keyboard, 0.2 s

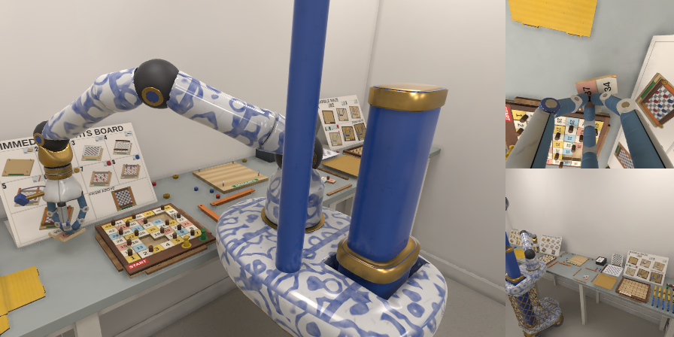R -471 470 738, -1 100 0, -36 -1 93, 6, tips 0 -11 145, 9 5 146, -11 6 146. Base. Camera 542, 1 36 93, 100 -3 0

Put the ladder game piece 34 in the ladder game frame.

> d19 r6 w18 q17 x6
